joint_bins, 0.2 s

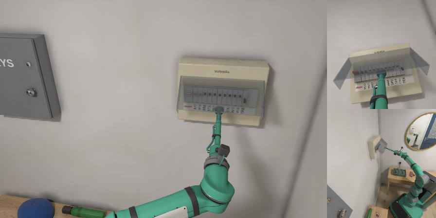R joints 105 5 -15 93 88 70 68, 159 -584 1415, 67 -67 32, -71 -71 0, 40. Torso joints 279. Camera -404 16 1850, 74 -48 -47, -56 -83 -1

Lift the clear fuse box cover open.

130 134 124 108 125 124 147 255 128
